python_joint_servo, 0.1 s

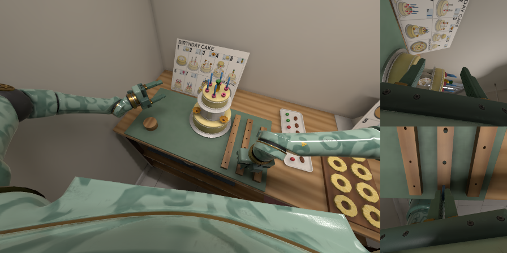R joints 80 50 -117 130 -146 81 -114, 286 -200 77, 0 0 -100, -1 -100 0, 6. L joints 78 50 -121 80 -102 -54 120, 569 205 195, 63 -78 1, 0 1 100, 72. Torso joints 411. Base. Camera 112 9 614, 53 7 -84, 12 -99 0
right.servo_j([1.391, 0.868, -2.036, 2.270, -2.555, 1.420, -1.982])
right.gripper.move(0.006)
left.servo_j([1.362, 0.867, -2.111, 1.404, -1.779, -0.943, 2.089])
left.gripper.move(0.072)
torso.move(0.411)
base.move(0.000, 0.000, 0.000)

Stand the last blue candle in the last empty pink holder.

right.servo_j([1.486, 0.864, -1.988, 2.301, -2.450, 1.485, -2.025])
right.gripper.move(0.007)
left.servo_j([1.362, 0.866, -2.111, 1.401, -1.779, -0.944, 2.091])
